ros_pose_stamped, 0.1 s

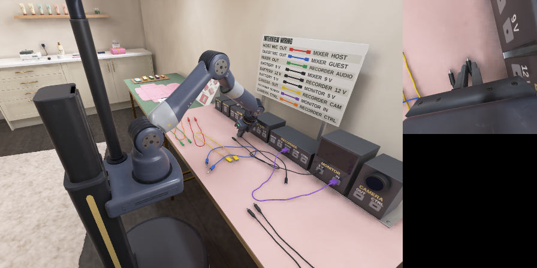R 600 129 836, -1 42 -91, 100 3 0, 10. Base. Camera -42 -670 1429, 38 77 -51, 89 -45 -1
pose: {position: {x: 0.6000, y: 0.1288, z: 0.8361}, orientation: {x: -0.680, y: -0.700, z: -0.152, w: 0.155}}
gripper: {position: 0.0103}
base: {forward: 0.0000, left: 0.0000, turn_left: 0.000}

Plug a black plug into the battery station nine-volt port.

pose: {position: {x: 0.6001, y: 0.1285, z: 0.8412}, orientation: {x: -0.680, y: -0.700, z: -0.152, w: 0.155}}
gripper: {position: 0.0000}
